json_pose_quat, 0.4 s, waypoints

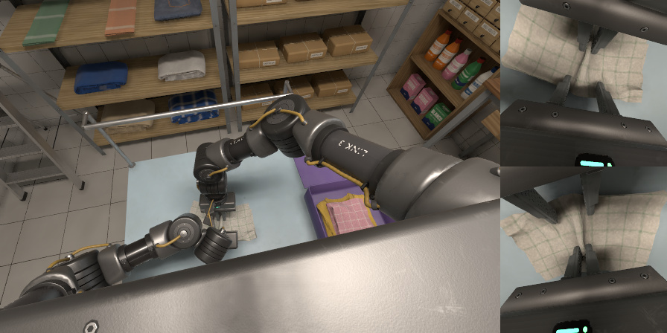R 377 34 15, -18 3 -98, 16 99 0, 10. L 308 41 18, 32 -5 -94, -16 -99 0, 46. Base. Head -12 60. Camera 115 -14 797, 49 -10 -87, -21 -98 0
{"right": {"position": [0.377, 0.034, 0.015], "rotation": [0.093, -0.079, -0.993, -0.008], "gripper": 0.010}, "left": {"position": [0.308, 0.041, 0.018], "rotation": [0.013, 0.983, -0.079, 0.166], "gripper": 0.046}, "base": [0.000, 0.000, 0.000], "head": [-0.209, 1.047]}

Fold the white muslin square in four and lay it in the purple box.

{"right": {"position": [0.377, 0.034, 0.012], "rotation": [0.095, -0.079, -0.992, -0.008], "gripper": 0.005}, "left": {"position": [0.311, 0.040, 0.014]}, "head": [-0.212, 1.046]}
